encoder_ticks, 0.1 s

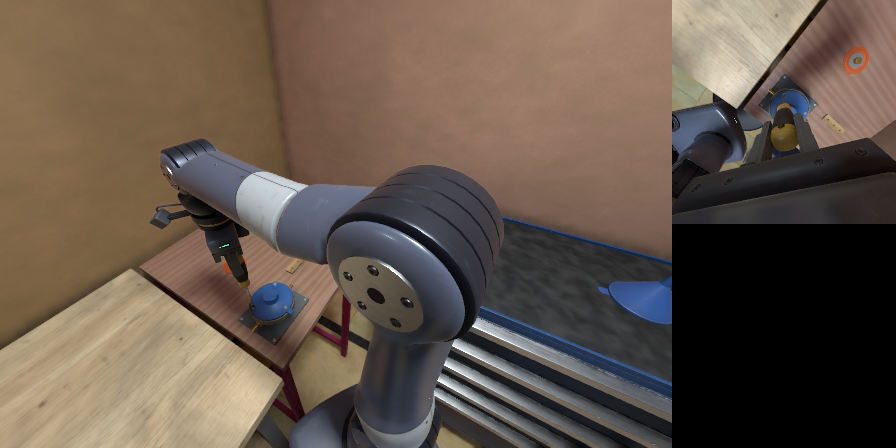R joints -29 13 79 0 87 -66, 403 189 230, 2 0 -100, 100 9 2, 31. Torso joints 476. Base. Camera 19 121 612, 71 -30 -64, -39 -92 0
1718,2195,2942,2043,3043,1293,31,476,0,0,2048

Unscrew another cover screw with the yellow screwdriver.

1720,2195,2946,2045,3041,954,21,476,0,0,2048
